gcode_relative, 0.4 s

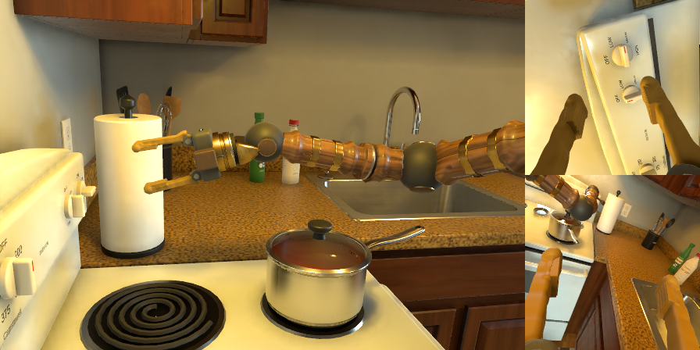R 335 -127 291, 18 98 -7, 98 -17 14, 100. L 345 819 229, 6 97 -23, 0 -23 -97, 60. Camera -371 763 407, 95 -20 -26, -19 -98 4

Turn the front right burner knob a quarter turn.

T1 G91 G1 X0.5 Y-0.1 Z-0.1
T2 G91 G1 X-4.3 Y-13.6 Z12.2 A-1.8 B0.0 C-0.1 S59.7
